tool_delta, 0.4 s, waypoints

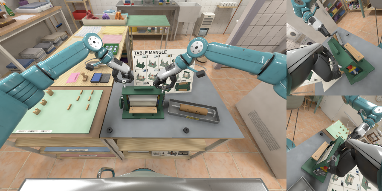R 100 382 367, 1 100 0, -100 1 0, 8, tips 18 30 107, 18 62 108, 6 44 63. L -98 383 408, 0 100 0, -100 0 0, 9, tips 17 -29 106, 18 -62 108, 6 -44 66. Base. Head 0 50. Camera 594, 0 77 64, 100 0 0

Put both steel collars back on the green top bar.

R499501509500499501492t500503498i501493497m500500500 L498501509500500500496t500499499i501504498m500500500 E500500
